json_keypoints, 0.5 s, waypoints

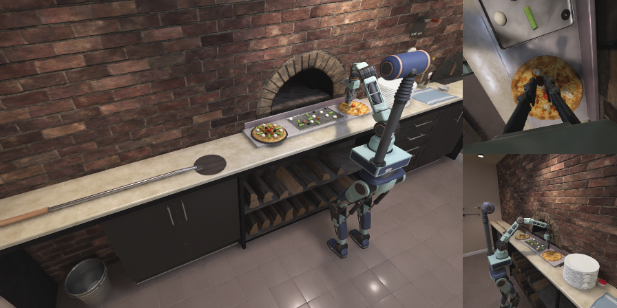R 557 -210 89, -2 0 -100, 100 -1 -2, 20. Base. Camera -863 1353 1030, 75 -28 -60, -38 -92 -5
{"arm": {"points": [559.1, -210.6, 208.7, 537.3, -210.2, 89.1, 576.8, -210.7, 88.4]}, "base": [0.0, 0.0, 0.000]}

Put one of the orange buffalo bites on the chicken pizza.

{"arm": {"points": [582.4, -317.2, 180.0, 563.5, -320.4, 60.1, 599.8, -313.8, 59.9]}, "base": [0.0, 0.1, 0.000]}
